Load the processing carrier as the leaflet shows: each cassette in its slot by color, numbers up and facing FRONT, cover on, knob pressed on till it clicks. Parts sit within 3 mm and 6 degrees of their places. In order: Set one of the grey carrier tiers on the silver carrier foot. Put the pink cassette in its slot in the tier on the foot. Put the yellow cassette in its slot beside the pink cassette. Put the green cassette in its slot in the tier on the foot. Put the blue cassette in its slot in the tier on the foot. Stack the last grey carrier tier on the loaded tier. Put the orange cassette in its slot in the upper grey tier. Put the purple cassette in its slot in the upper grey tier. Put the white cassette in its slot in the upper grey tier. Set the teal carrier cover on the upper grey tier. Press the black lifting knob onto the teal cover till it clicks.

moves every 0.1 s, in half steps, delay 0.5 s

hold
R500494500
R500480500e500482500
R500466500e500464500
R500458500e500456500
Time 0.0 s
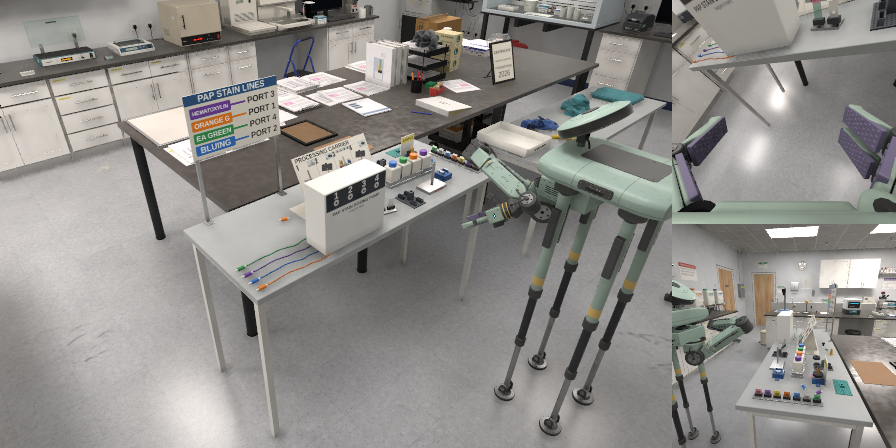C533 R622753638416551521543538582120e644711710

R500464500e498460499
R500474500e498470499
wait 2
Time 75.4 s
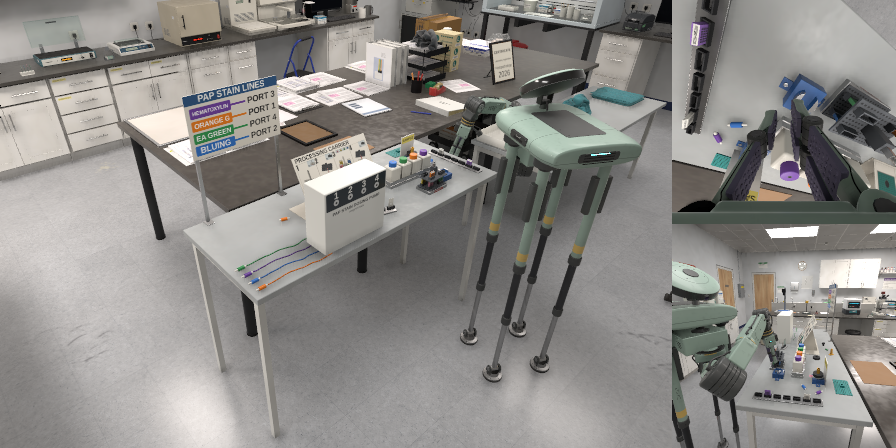C533 R645745791478597509463500407016e723715839

R549534542491528486500e561486463
R531534526493524489500e535490475
R515526511496516493500e512498491
R505514503497506497500e502502500
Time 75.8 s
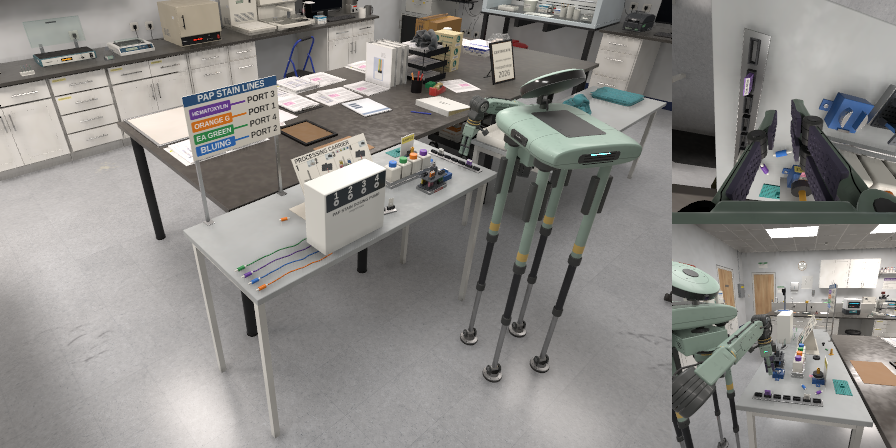C533 R661751804490599507440499420016e743717834

R502506501
hold
hold
hold
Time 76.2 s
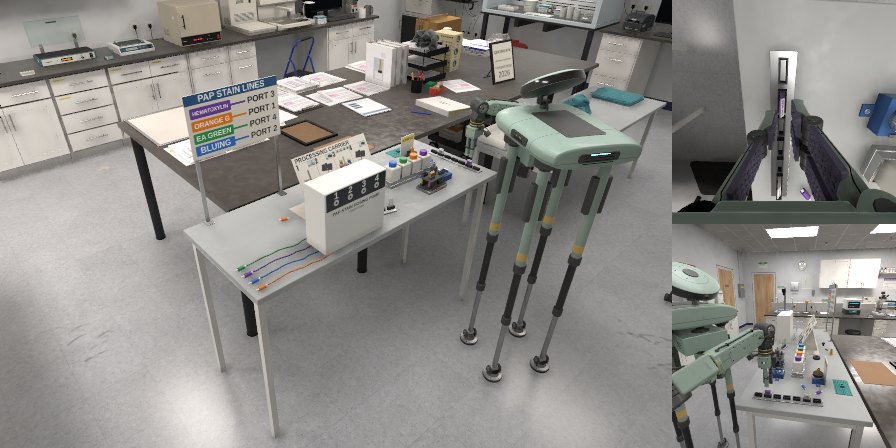C533 R669758811499600501426500433016e756718828

R498518500500502500500
R498536500
R500540500
R502532500
R500518500
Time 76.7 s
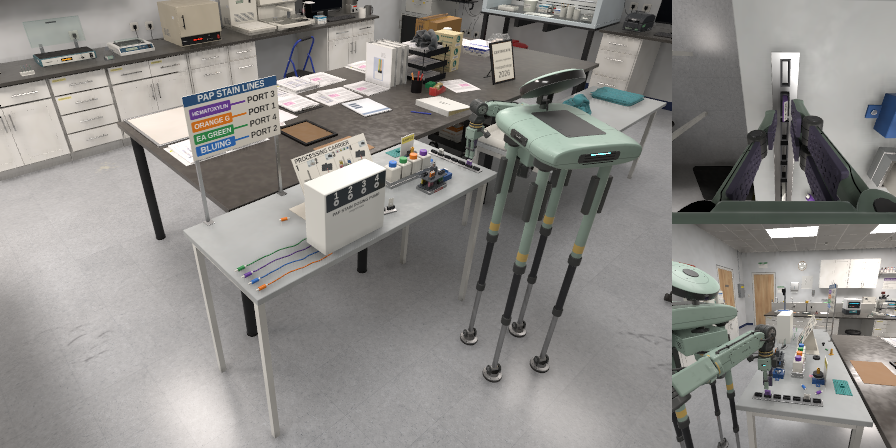C533 R670759811500600500425500434016e757718828

hold
hold
R500500500
R500500500500500500484
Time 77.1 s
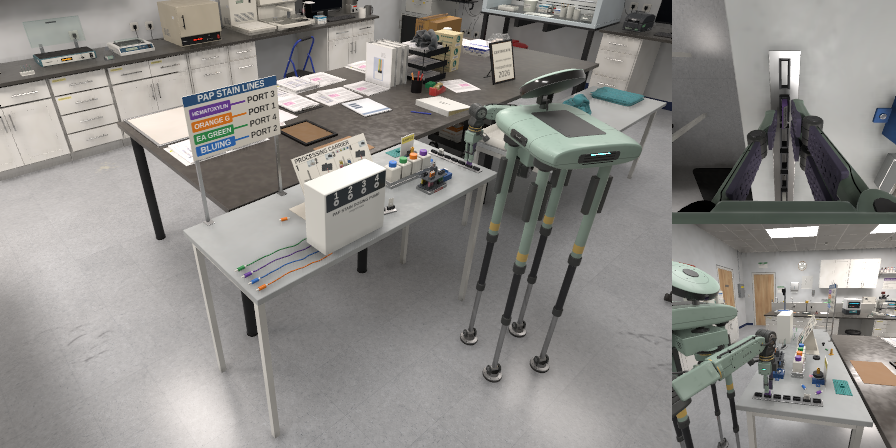C533 R670765812500600500424500435016e757721829

hold
hold
hold
hold
hold
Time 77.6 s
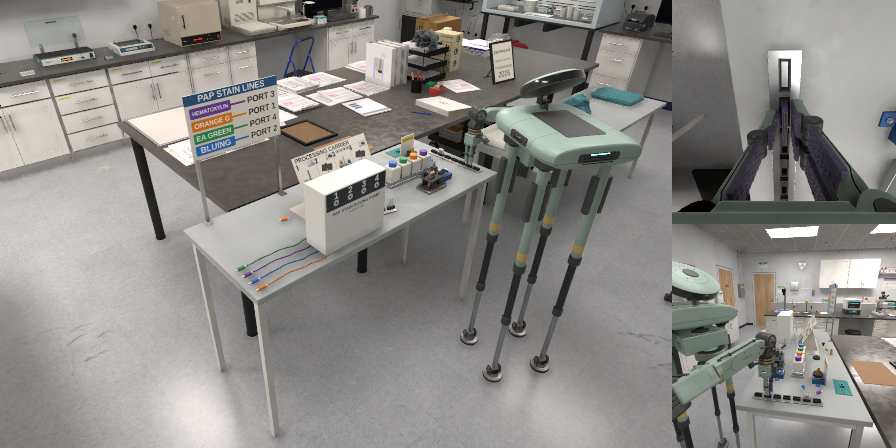C533 R670768811500600500424500435016e757722829

R500498500
R500486500
R500468500
R500446500
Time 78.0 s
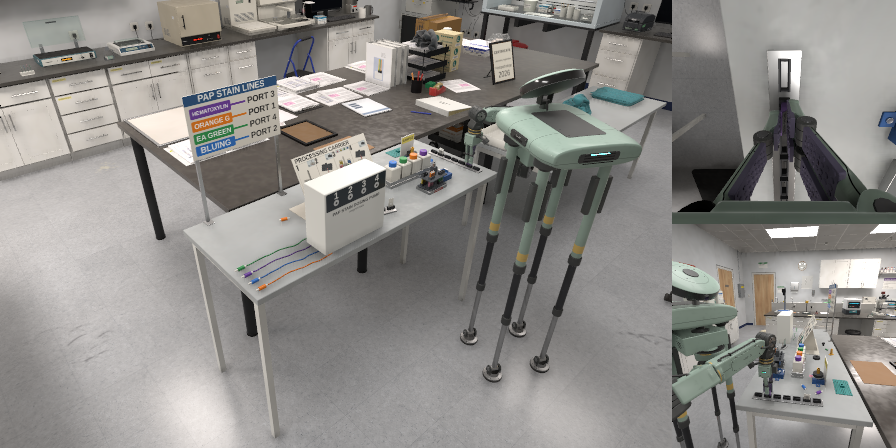C533 R670767811500600500424500435006e757722829

R500434498500498500500e492466492
R490434492505486503500
R480446484508472508500
R466458475510466510500
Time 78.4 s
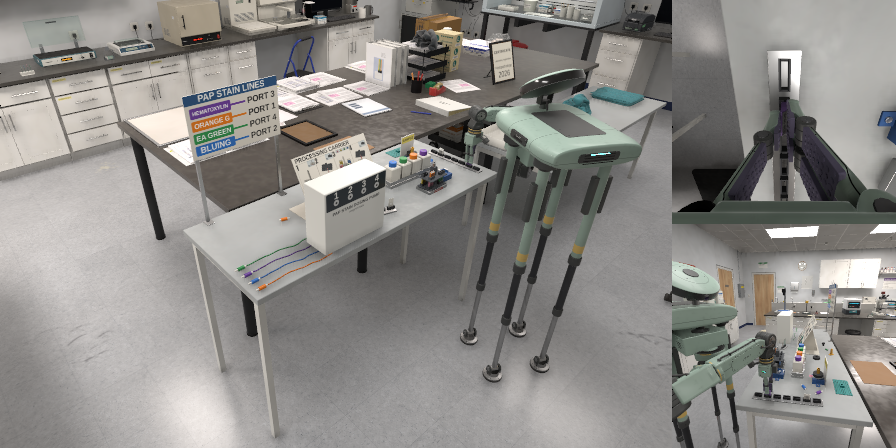C533 R670766812500600500424500435006e757722829

R454470468510464510500
R444476462510462508500
R439482459510464508500
R437484459510464508500
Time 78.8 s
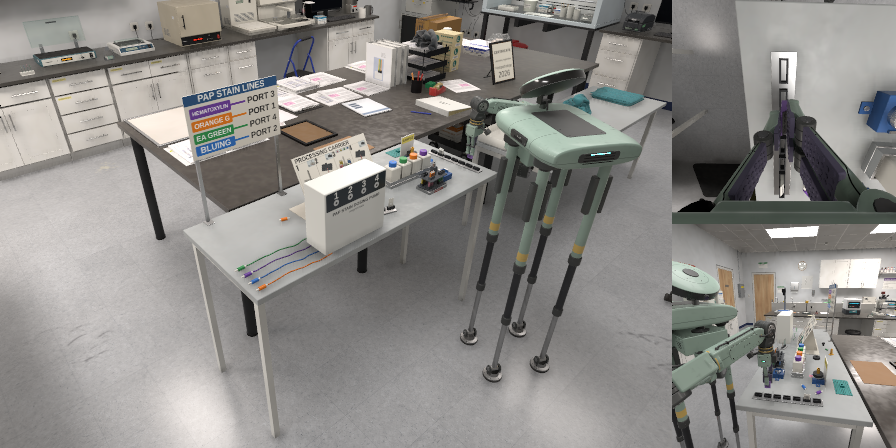C533 R669754811499600501427500432006e756716828

R437484459508462508500e433478511
R435484460508462506500
R436484461507462504500
R433482460505462503500
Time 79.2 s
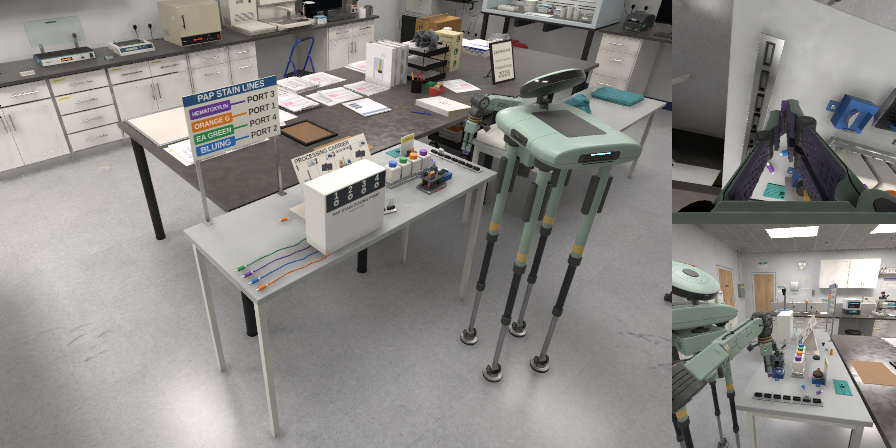C533 R660746804491599508447502415006e746713832

R436482461504462501500
R433480458504462501500
R432480456504462499500e405498499
R431482452501462498500e393510498
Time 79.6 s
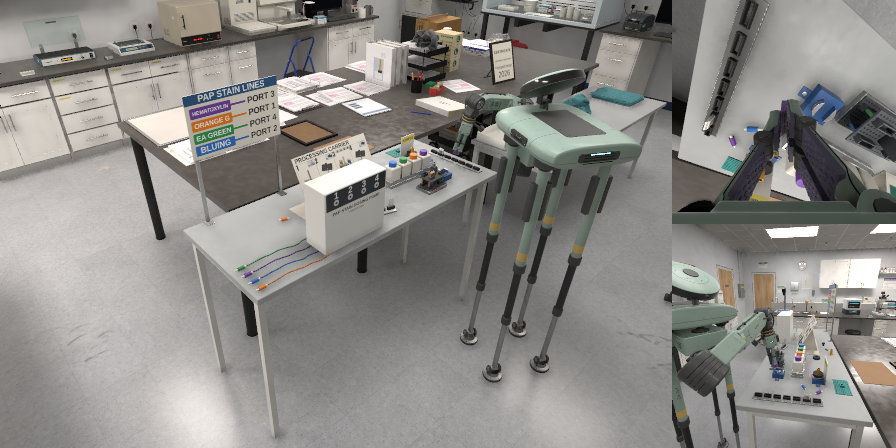C533 R647743795484598511472506404006e731708834

R428484447501462494500e389506489
R429486440501464494500e395492473
R427490435500464492500e399488464
R426496427500464490500e395490454
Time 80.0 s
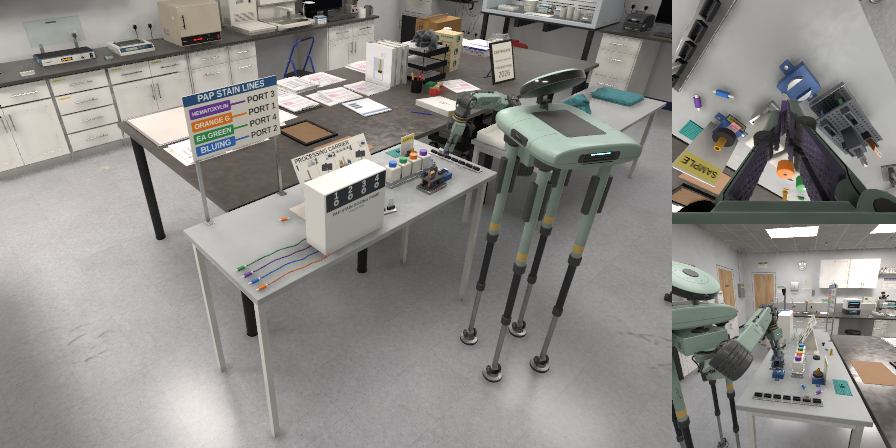C533 R632739787480598509500509400006e712704835

R425504425499464488500e395494446
R434512427499464486500e403502444
R446520434497466486500
R470530460497472486500
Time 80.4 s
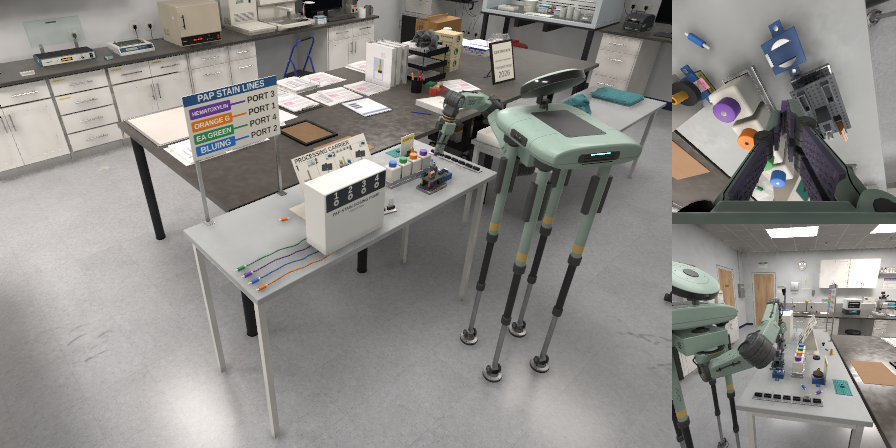C533 R617735775483598505528510405006e689704832

R493538485497478488500
R512538507499488494500
R521536518
R518524514
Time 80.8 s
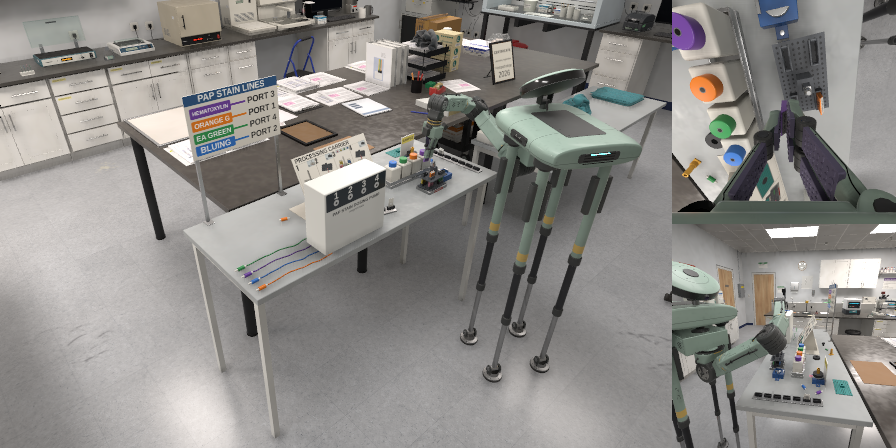C533 R602735759493600501554505416006e666703820

R510512508
hold
hold
hold
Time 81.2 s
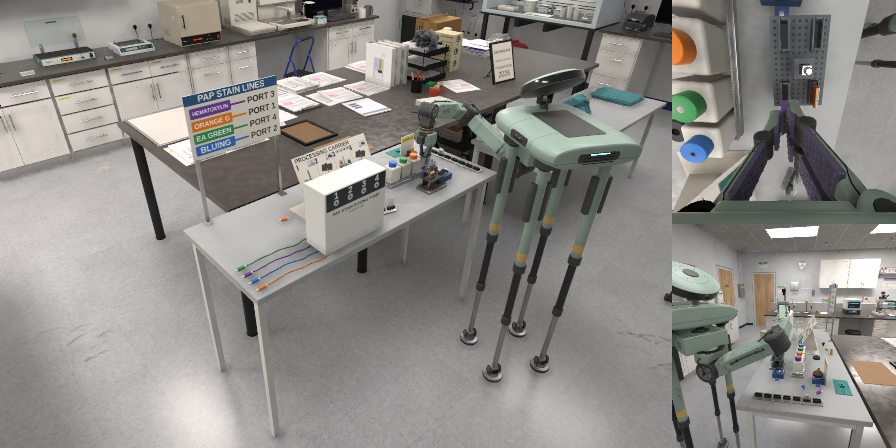C533 R599742754501600499567499426006e658708817

R500506498502498500500
R499510496502496500500
R501514496e502500501
R501516498
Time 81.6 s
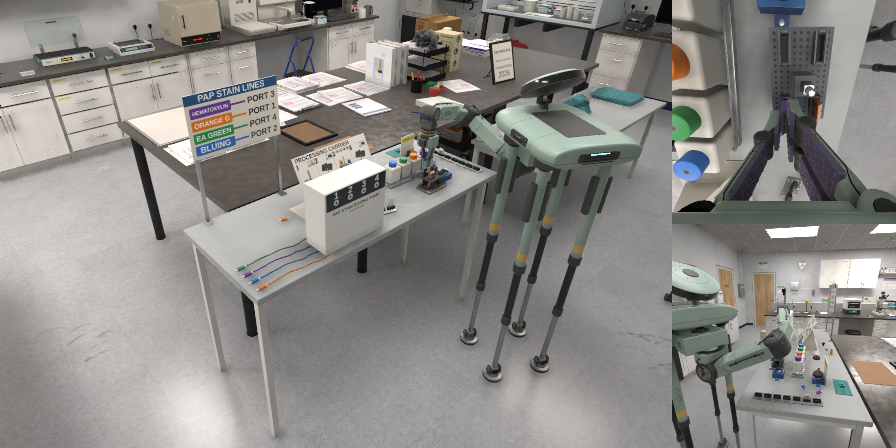C533 R601746757501600499567499426006e661710820

R500520500
R500522500
R500514500
hold
hold
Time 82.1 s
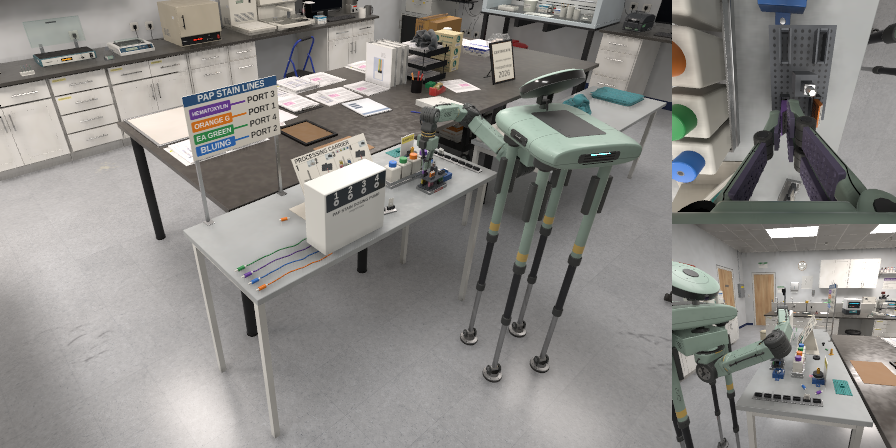C533 R601748756501600500568499427006e660710820

R500502500
R500502500500500500510
hold
hold
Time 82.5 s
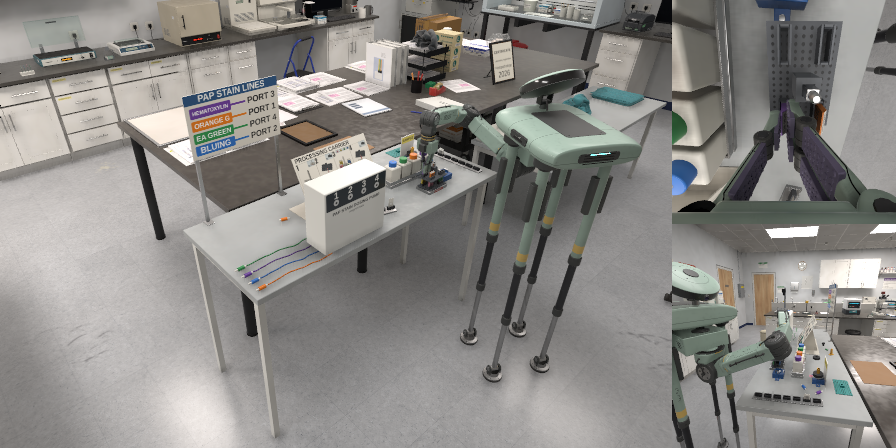C533 R601752756501600500568499427006e660712821

hold
R498486499
R495460497
R485444487
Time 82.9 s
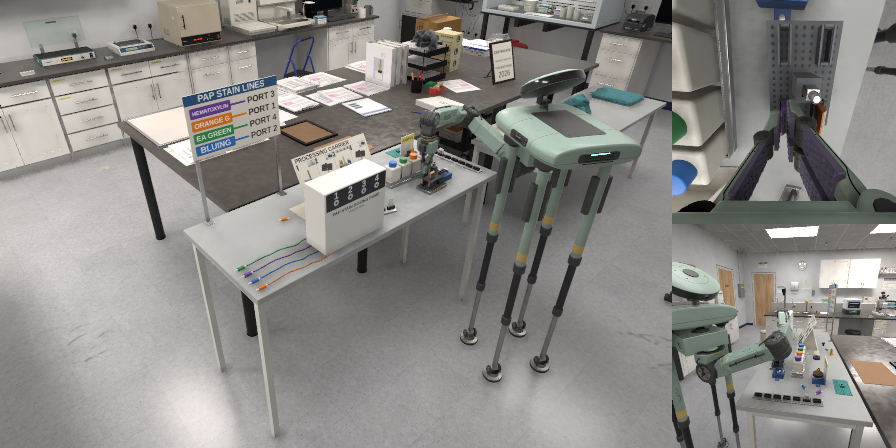C533 R601752756501600500568499427007e660712821

R467440471500502502500e476464456
R466448477502512508500
R484460504501522514500
R507474537501530520500
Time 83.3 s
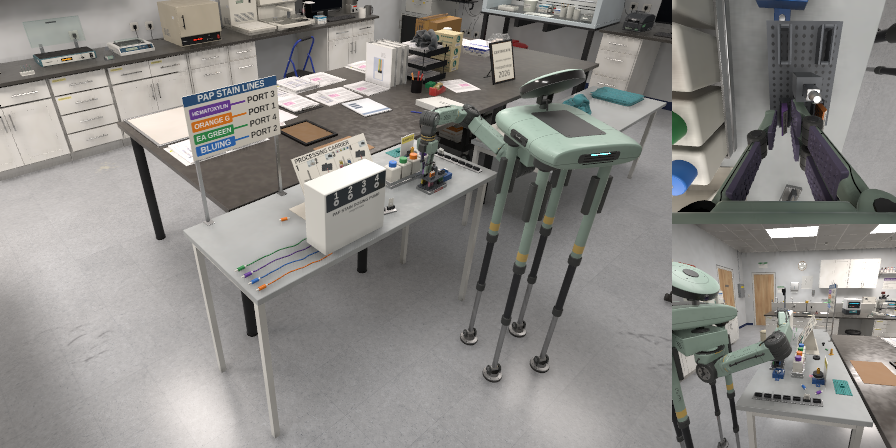C533 R601751756501600500568499427016e660712820

R521480563501534520500
R530484577500534518500e564516557
R535486588502534516500e567526558
R538492594501534514500e576518552
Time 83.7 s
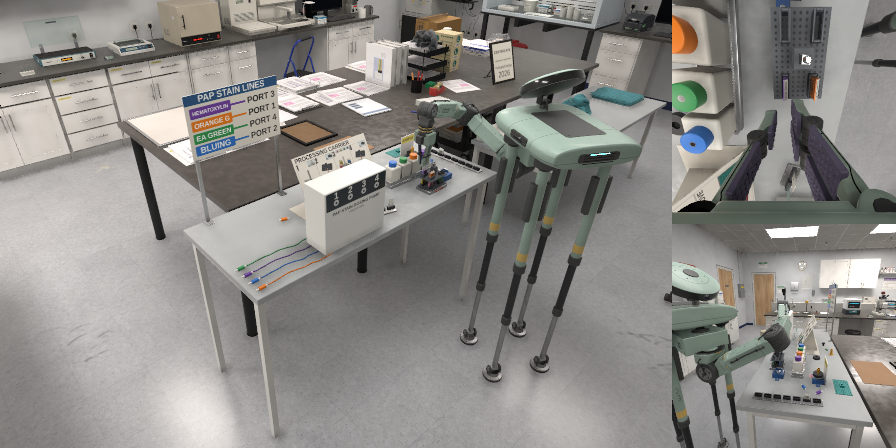C533 R596739752499600500566501425016e657705813

R538494594501536512500e584510544
R538496592500536510500e582508536
R537500590499536506500e577510530
R537504588499538504500e573510524
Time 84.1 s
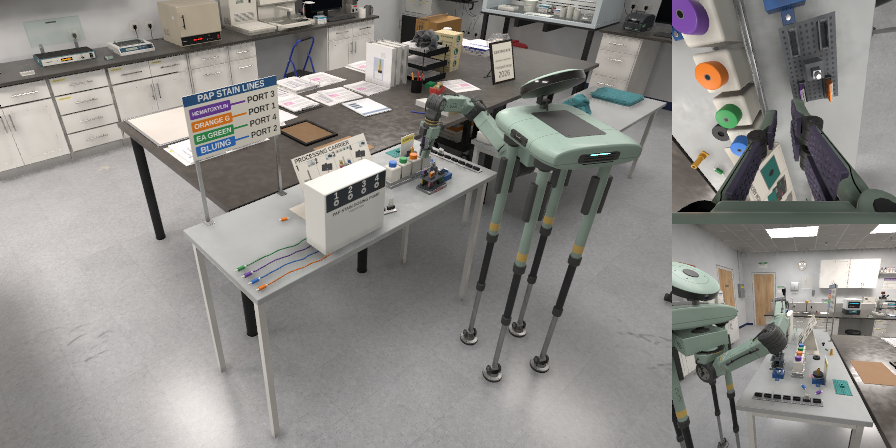C533 R599734763485599503546509411016e669704822

R536508586501538504500
R538512586501538504500e576500511
R540514583499538502500e575496505
R542518583498538500500e569504507
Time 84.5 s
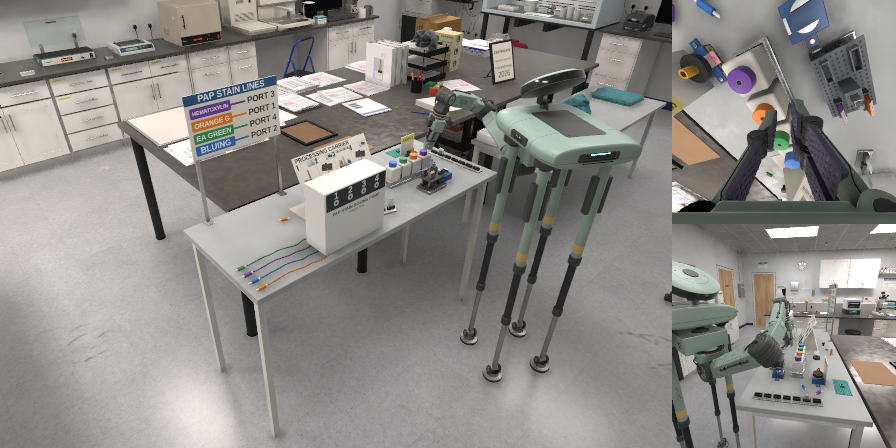C533 R607732783476597508520513403016e686707832

R542524585498538500500
R546530586499538502500
R548532583497538503500
R549536581496538501500
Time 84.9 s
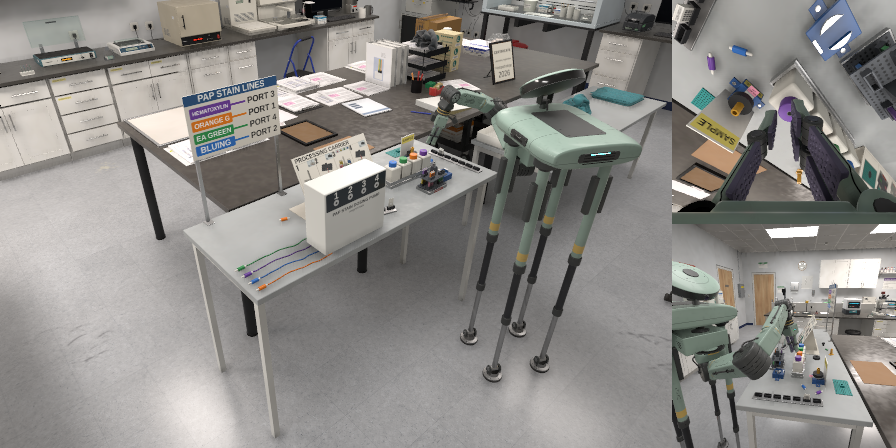C533 R615734802476596514492512401016e702709837

R549544581494538501500e562526500
R549552579493538504500
R547556569493536504500
R537556553493532504500
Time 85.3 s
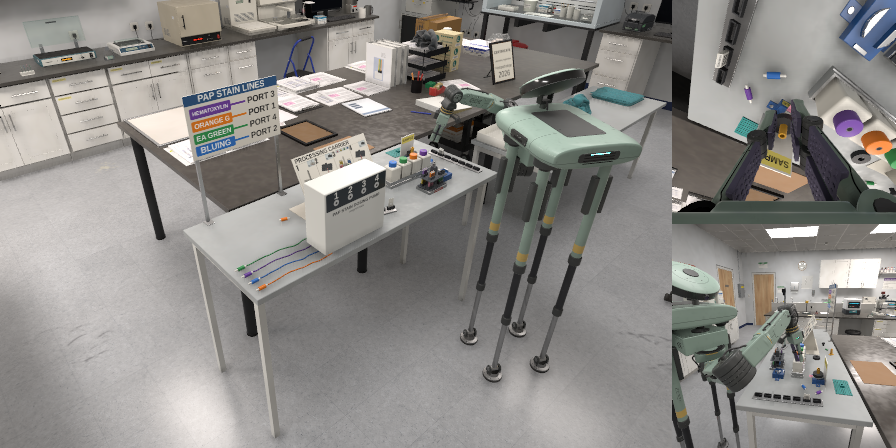C533 R624739820479596519464510407016e717712839

R521546530494524501500
R509532512498516500500
R501516506500510500500
R500508502
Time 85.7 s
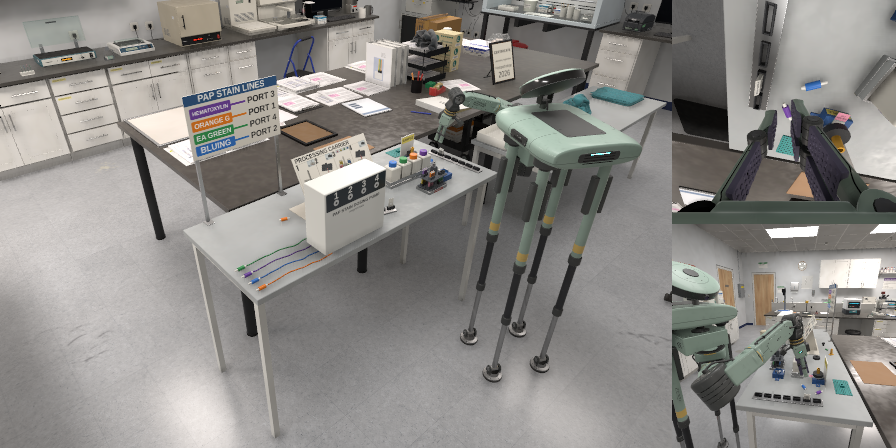C533 R635748838482596519440505420016e730719839

hold
hold
hold
R502518500e506504499
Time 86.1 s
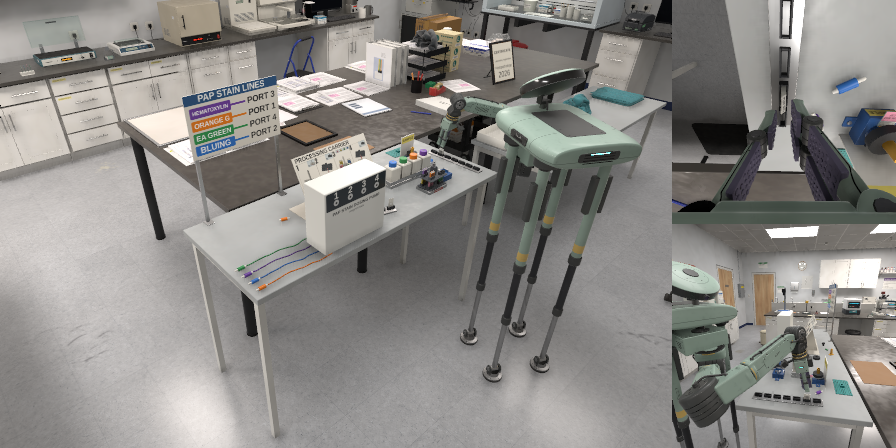C533 R640759846484597519425500434016e736726840

R502536500499498502500e512516499
R502542500
R502534500500500500500
R502520500
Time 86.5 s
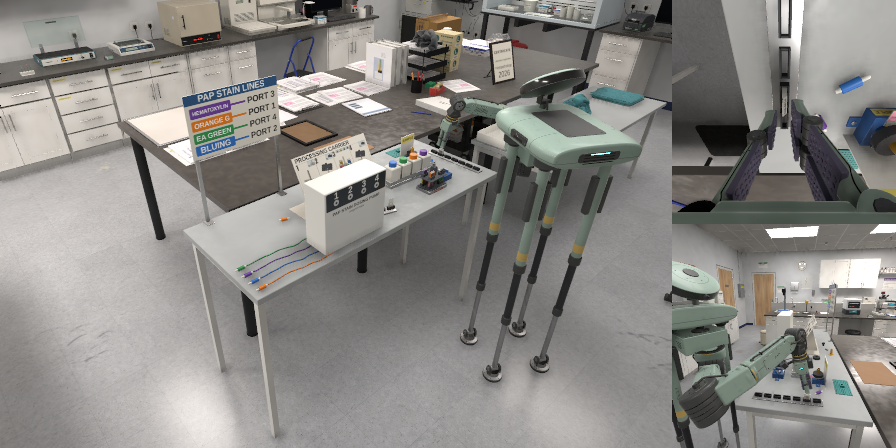C533 R640759846485597519424500435016e736726840

R500506500
hold
hold
R500500500500500500484
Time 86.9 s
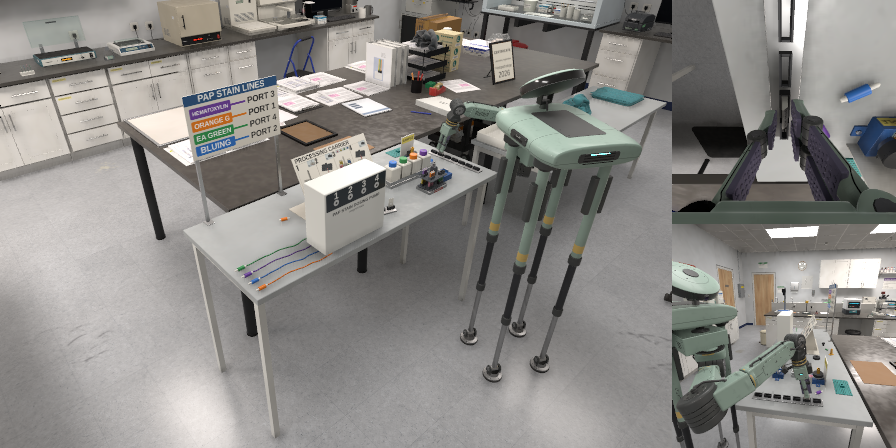C533 R640766846484597518425499434016e738729840

hold
hold
hold
hold
hold
